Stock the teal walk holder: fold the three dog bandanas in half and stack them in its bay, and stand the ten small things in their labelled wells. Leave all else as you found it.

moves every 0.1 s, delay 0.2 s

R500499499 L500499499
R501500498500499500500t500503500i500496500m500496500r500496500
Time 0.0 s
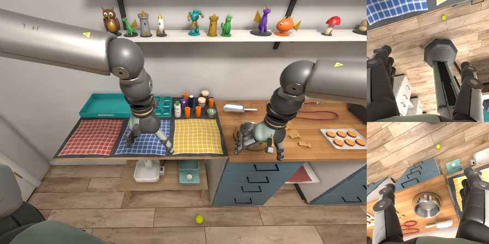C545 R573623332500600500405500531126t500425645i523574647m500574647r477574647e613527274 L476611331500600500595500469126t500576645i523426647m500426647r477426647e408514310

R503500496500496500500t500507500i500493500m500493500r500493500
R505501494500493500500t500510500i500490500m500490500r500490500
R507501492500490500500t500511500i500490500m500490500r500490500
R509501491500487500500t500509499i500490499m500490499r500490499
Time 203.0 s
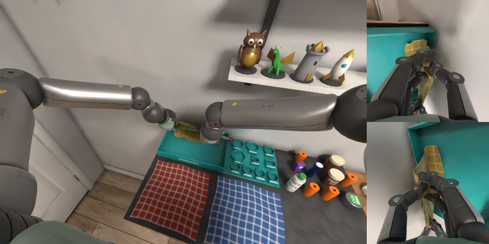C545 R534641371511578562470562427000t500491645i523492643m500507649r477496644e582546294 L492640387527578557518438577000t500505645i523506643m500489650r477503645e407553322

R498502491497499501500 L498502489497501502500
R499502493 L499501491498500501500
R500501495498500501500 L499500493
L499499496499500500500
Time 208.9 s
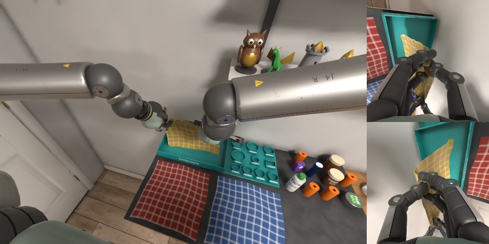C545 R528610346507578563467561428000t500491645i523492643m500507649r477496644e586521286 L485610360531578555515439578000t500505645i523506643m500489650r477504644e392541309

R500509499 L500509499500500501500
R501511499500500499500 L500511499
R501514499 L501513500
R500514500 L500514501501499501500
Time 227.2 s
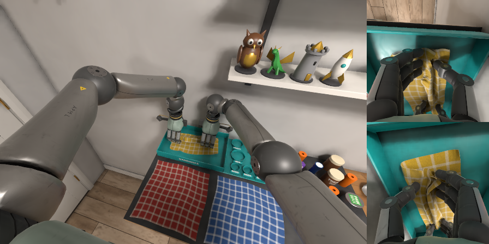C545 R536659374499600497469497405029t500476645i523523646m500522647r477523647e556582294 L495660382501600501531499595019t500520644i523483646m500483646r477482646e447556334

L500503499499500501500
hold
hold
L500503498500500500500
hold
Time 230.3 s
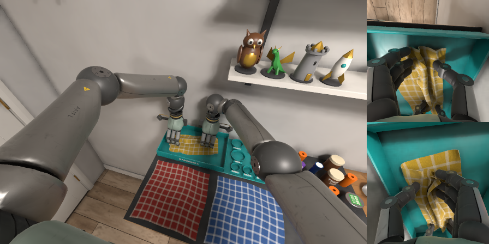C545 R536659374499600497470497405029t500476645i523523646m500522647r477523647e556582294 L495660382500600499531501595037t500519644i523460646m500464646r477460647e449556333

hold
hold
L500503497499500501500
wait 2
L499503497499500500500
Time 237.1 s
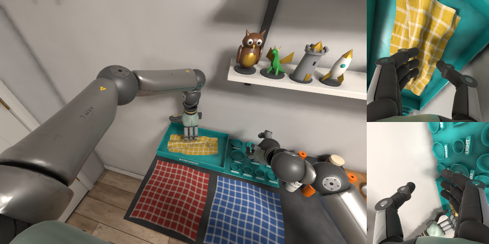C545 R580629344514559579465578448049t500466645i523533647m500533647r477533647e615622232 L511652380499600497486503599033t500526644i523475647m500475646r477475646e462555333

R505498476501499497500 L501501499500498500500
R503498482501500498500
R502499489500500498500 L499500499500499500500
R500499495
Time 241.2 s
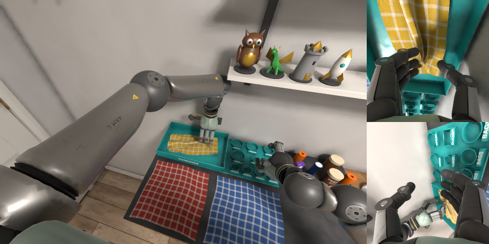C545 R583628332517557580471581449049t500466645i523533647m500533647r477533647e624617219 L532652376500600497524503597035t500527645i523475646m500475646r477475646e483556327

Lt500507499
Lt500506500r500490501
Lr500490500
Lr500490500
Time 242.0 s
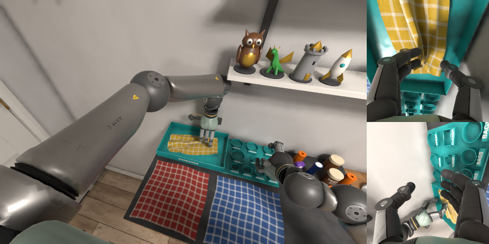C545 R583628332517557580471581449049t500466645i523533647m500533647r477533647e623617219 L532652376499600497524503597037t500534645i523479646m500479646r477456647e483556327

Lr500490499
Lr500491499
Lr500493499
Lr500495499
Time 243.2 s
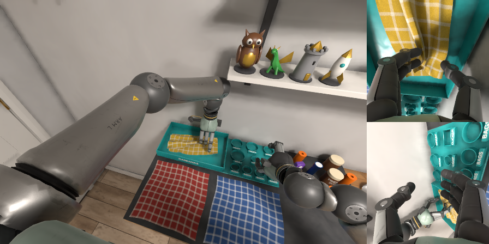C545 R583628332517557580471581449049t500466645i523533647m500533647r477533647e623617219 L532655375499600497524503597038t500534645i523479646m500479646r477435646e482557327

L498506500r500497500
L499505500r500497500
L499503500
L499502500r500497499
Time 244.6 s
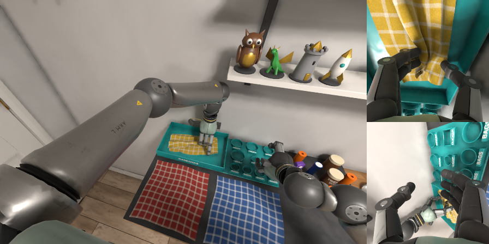C545 R583628332517557580471581449049t500466645i523533647m500533647r477533647e623617219 L532659376499600498524502597038t500534645i523479646m500479646r477424644e484560326

L498502498r500498499
L498503498
hold
R499499500 L498502498r500499500
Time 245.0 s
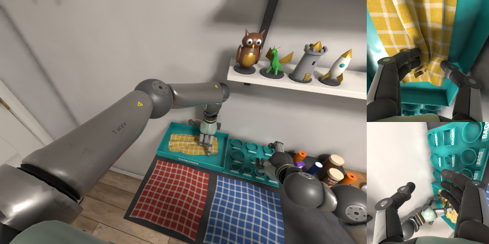C545 R583628332517557580471581449049t500466645i523533647m500533647r477533647e623617220 L532660376499600498524502597037t500534645i523479646m500479646r477422644e484561327

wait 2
Lr500499500
Lr500498500
Li500493500m500493500
Li500490502m500490502r500497499
Li500490502
Li500490501m500490501
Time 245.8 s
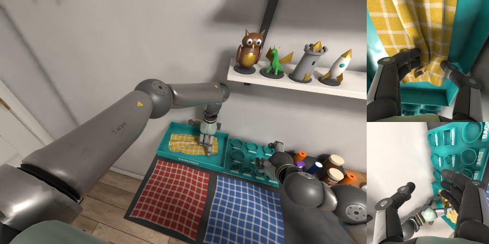C545 R584628332517557580471581449049t500466645i523533647m500533647r477533647e623618220 L532660376499600498524502597037t500534644i523479646m500479646r477418643e484561327

Li500491501m500490501
Li500491500m500490501
Li500491501m500490501
Li500491500m500490500
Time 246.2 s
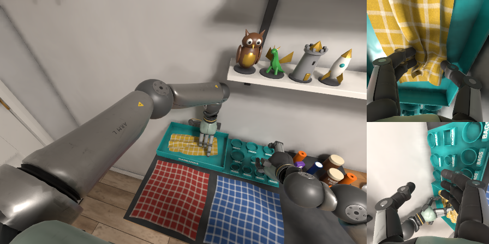C545 R583628332517557580471581449049t500466645i523533647m500533647r477533647e623618220 L532660376499600498524502597046t500534645i523468647m500470647r477416642e484561326

Li500491500m500490501
Li500492499m500490500
Li500492499m500490500
Lt500501501i500493499m500491500
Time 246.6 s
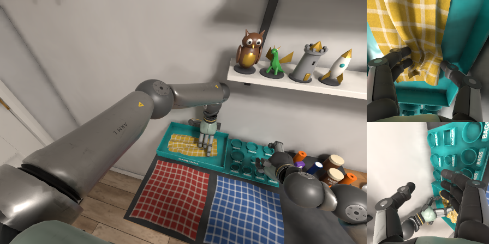C545 R583628332517557580471581449049t500466645i523533647m500533647r477533647e623618220 L532660376499600498524502597054t500534645i523460648m500462647r477416642e485561326

Lt500502501
hold
hold
L498499499t500502501
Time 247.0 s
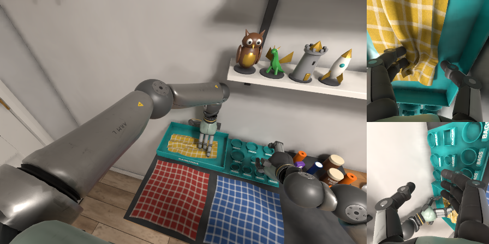C545 R583628332517557580471581449049t500466645i523533647m500533647r477533647e623618220 L532660376499600498524502597063t500534645i523452647m500453647r477416642e484561326

L498498498t500503501
L498496497500499500500t500502500
L497493496t500500499
L496492494t500499499
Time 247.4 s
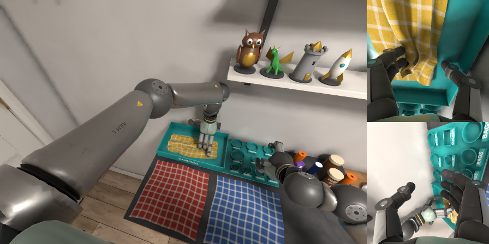C545 R583628332517557580471581449049t500466645i523533647m500533647r477533647e623618220 L532660376499600498524502597066t500535646i523451646m500452647r477416642e484561326

L496492493
L496494491t500499500
L496496491
L497498492
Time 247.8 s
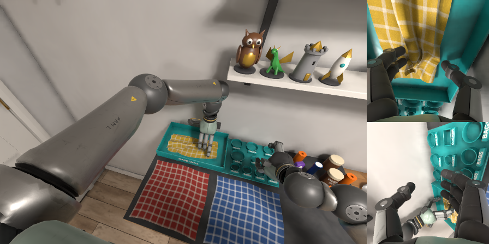C545 R583628332517557580471581449049t500466645i523533647m500533647r477533647e623618220 L532657374499600498524502597066t500535645i523451646m500451647r477416642e480558328

L497498494
L497499496
L498499498
hold
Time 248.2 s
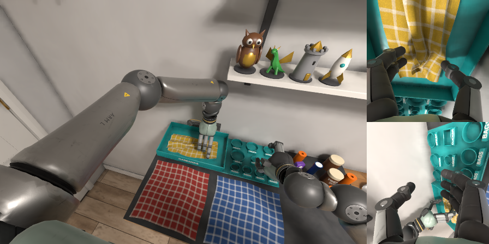C545 R583628332517557580471581449049t500466645i523533647m500533647r477533647e623618219 L531656371499600498524502597066t500535645i523451646m500451647r477416642e477556329

hold
Lt500490500i500510500m500509500r500504502
Lm500510500
Lt500490501i500510500m500510500
Lt500490500i500508500m500509500
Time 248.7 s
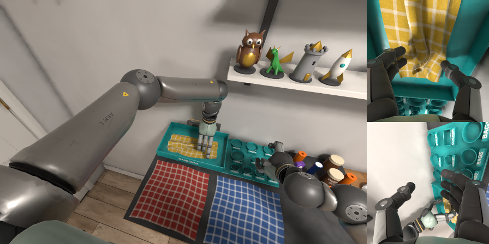C545 R583628332517557580471581449049t500466645i523533647m500533647r477533647e623618219 L531656371499600498524502597063t500533645i523452647m500453647r477416642e476556329

Li500508500m500509500
Li500507500m500508499
Li500507500m500506500
Lm500503500
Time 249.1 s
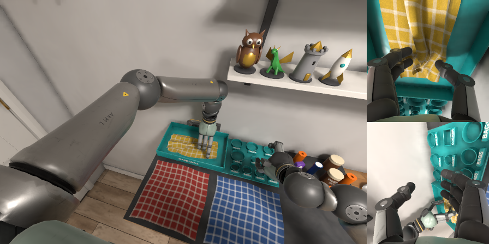C545 R583628332517557580471581449049t500466645i523533647m500533647r477533647e623618219 L531656371499600498524502597039t500522645i523464647m500465647r477420644e476556329

hold
Li500501500
hold
hold
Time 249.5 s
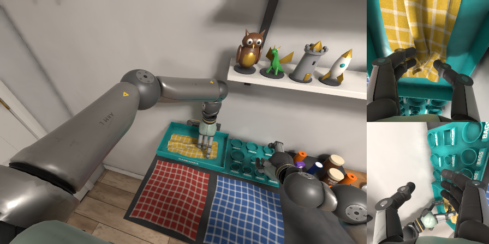C545 R583628332517557580471581449049t500466645i523533647m500533647r477533647e623618219 L531656371499600498524502597032t500520645i523470647m500470647r477420644e476556329

L499500499
L499501499499500500500
L499503499
L499505500
L499505500
L499504500
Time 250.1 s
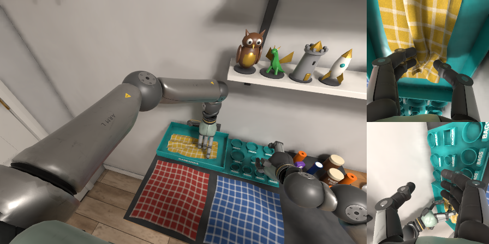C545 R583628332517557580471581449049t500466645i523533647m500533647r477533647e623618219 L531657371499600497524503597032t500520645i523470647m500470647r477420644e477557329

L499503501
L499502501
hold
hold
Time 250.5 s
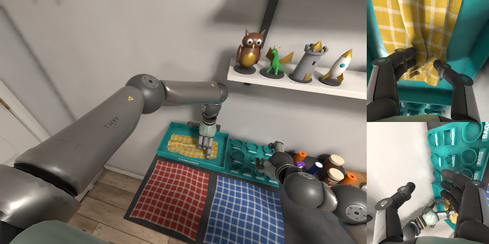C545 R583628332517557580471581449049t500466645i523533647m500533647r477533647e623618219 L531659371499600497524503597032t500520645i523470647m500470647r477420644e479559328

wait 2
L498501499
L498502498
L498503498
hold
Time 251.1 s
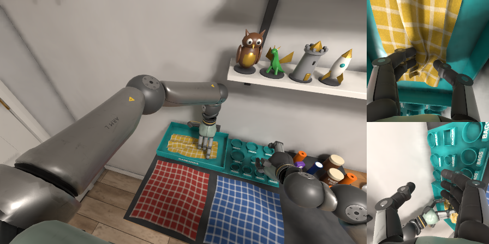C545 R583628332517557580471581449049t500466645i523533647m500533647r477533647e623618219 L531660372499600497524503597032t500520645i523470647m500470647r477420644e479559328

L498503498t500501500
hold
Lt500502500
hold
Lt500502501
hold
L498503498499500500500t500502502
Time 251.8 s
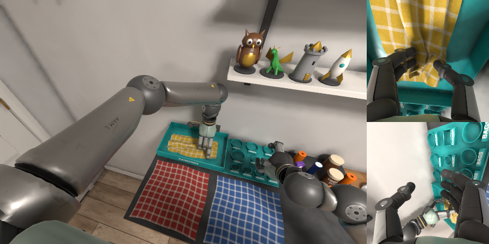C545 R584628332517557580471581449049t500466645i523533647m500533647r477533647e623618220 L531660372499600497524503597032t500520644i523470647m500470647r477420644e479560329

hold
L499503498499500501500t500502502
Lt500502502
L498503498
Lt500503502
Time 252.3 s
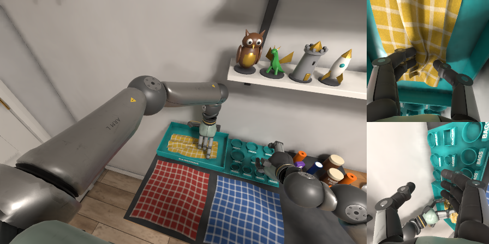C545 R584628332517557580471581449049t500466645i523533647m500533647r477533647e624618220 L531660372499600497523503597031t500519645i523470647m500470647r477420644e480560328

Lt500504501
Lt500504500
Lt500505499
Li500490501m500490501
L498503498499500500500
Li500490501
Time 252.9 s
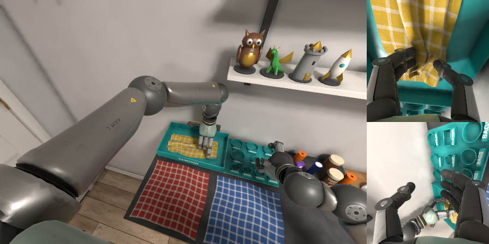C545 R584628332517557580471581449049t500466645i523533647m500533647r477533647e623618220 L531660372499600497523503597031t500519645i523470647m500470647r477420644e480560328

Lt500503501i500490500m500490500
Lt500501502i500490500m500490500
Lt500500503i500490500m500490500
Lt500497503i500491499m500490500
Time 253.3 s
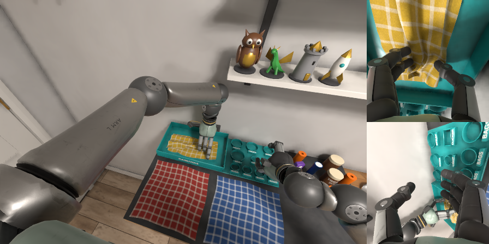C545 R584628332517557580471581449049t500466645i523533647m500533647r477533647e623618220 L531660372499600496523504597040t500521644i523459648m500463647r477420644e481560328

Lt500496502i500493499m500490499
Lm500492499
Lt500498500
Lt500500499
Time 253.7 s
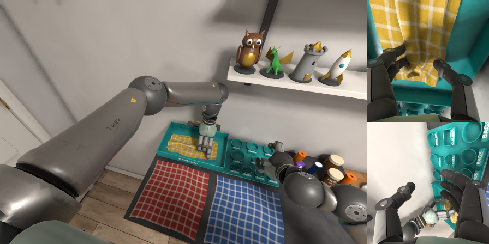C545 R583628332517557580471581449049t500466645i523533647m500533647r477533647e623618220 L531659372499600497523503597050t500519646i523448647m500451647r477420644e480560328

Lt500502498
Lt500505498
L498499499500500500500t500505498
L498499498t500505498
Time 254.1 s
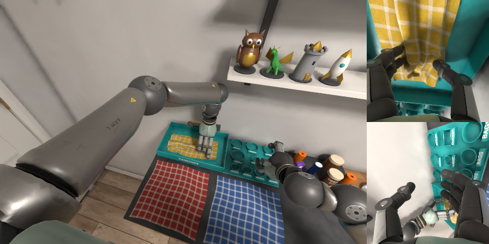C545 R584628332517557580471581449049t500466645i523533647m500533647r477533647e623618220 L531660372499600497523503597055t500519645i523446647m500446646r477420644e480560328

L498498497t500502500
L498495496t500499501
L499492497501501500500t500497502
L500494498t500497501
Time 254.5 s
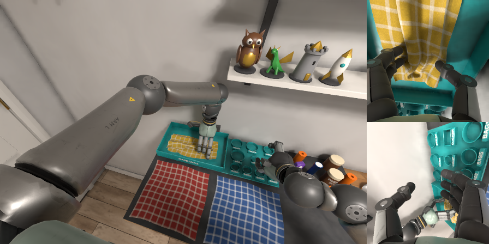C545 R583628332517557580471581449049t500466645i523533647m500533647r477533647e623618219 L531659371499600497523503597059t500523643i523446647m500446646r477420644e479559328

hold
hold
L499498499t500499500
L501497498501501499500
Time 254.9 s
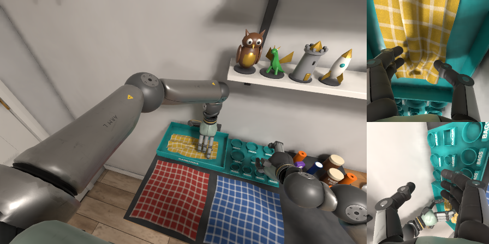C545 R583628332517557580471581449049t500466645i523533647m500533647r477533647e623618220 L531657371499600498524502597056t500520645i523446647m500446646r477420644e479558329

L502495497502501499500
L503495497503501499500
L504494497503501499500
L504494497502501499500
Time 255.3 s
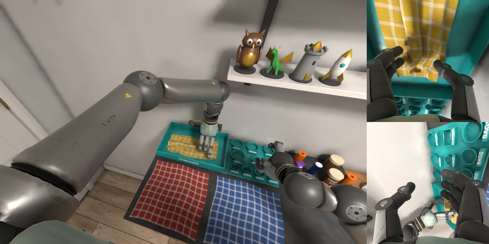C545 R583628332517557580471581449049t500466645i523533647m500533647r477533647e623618219 L533656371500600500525500597055t500520645i523446647m500446646r477420644e478557329

L503495498502501499500
L501497499501501499500
hold
L499499499
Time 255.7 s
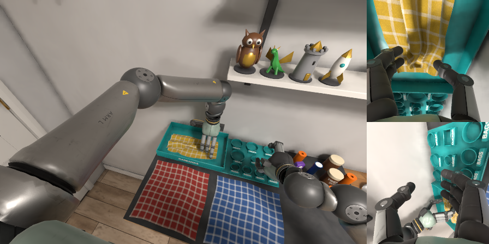C545 R583628332517557580471581449049t500466645i523533647m500533647r477533647e623618220 L535654370501600503527497596055t500520645i523446647m500446646r477420644e477555329

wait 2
Li500494500m500509501r500506503
Li500495500m500510500r500504501
Lm500510500r500510504
Li500496500m500510500r500510504
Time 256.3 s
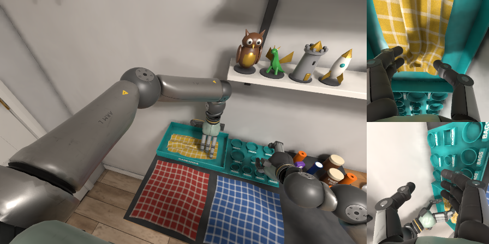C545 R583628332517557580471581449049t500466645i523533647m500533647r477533647e623618219 L535654370501600503527497596054t500520645i523445647m500448646r477420644e477555329

Lm500509500r500510503
Li500497500m500508500r500510503
Li500497500r500510503
Li500497500m500503500r500510502
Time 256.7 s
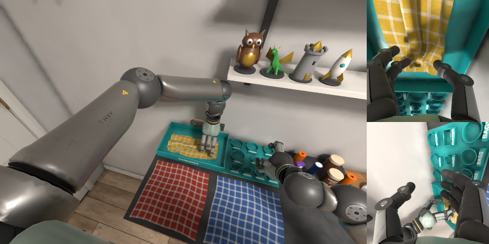C545 R583628332517557580471581449049t500466645i523533647m500533647r477533647e623618219 L535654370501600503527497596041t500520645i523440647m500460647r477431649e477555329

Li500497500
Li500497500
Li500497500r500504500
Li500497500r500504500
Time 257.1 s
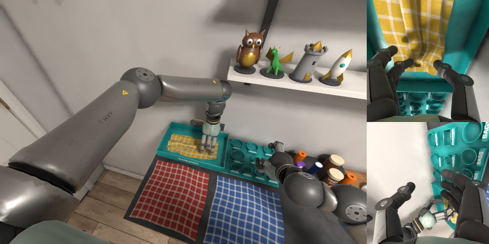C545 R583628332517557580471581449049t500466645i523533647m500533647r477533647e623618219 L535654370501600503527497596037t500520645i523436647m500465647r477443651e477555329

Li500497500r500504500
L498500498r500504500
L498501498r500504500
L497503498499500500500i500499500r500504500
L497504498499500501500r500504500
L497505499498500501500
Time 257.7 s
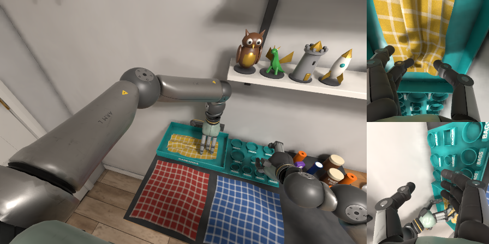C545 R583628332517557580471581449049t500466645i523533647m500533647r477533647e623618219 L535654370501600503527497596037t500520645i523431647m500465647r477449651e476555329

L498505499r500503499
L498505499498500500500
L498505499498500501500r500502499
L498504499r500503499
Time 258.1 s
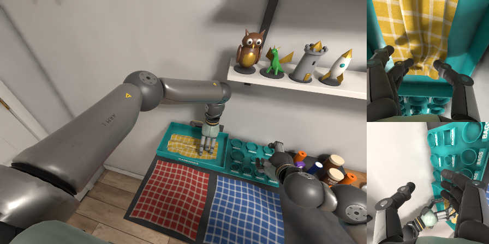C545 R583628332517557580471581449049t500466645i523533647m500533647r477533647e623618219 L534657370500600500527500596037t500520645i523431647m500465647r477453651e478557329

L499502499499500500500r500504499
L498500500r500504499
Lr500504499
Lr500504499
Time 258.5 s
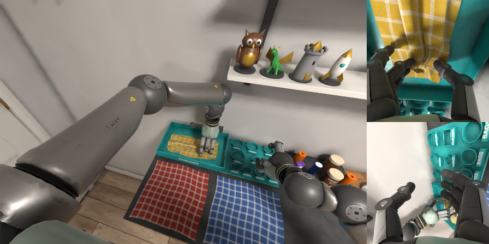C545 R583628332517557580471581449049t500466645i523533647m500533647r477533647e623618219 L534659370499600498527502596037t500520645i523431647m500465647r477457649e481559328

hold
Lr500503499
L499500499r500503499
L499501499r500503499
L498502498r500503499
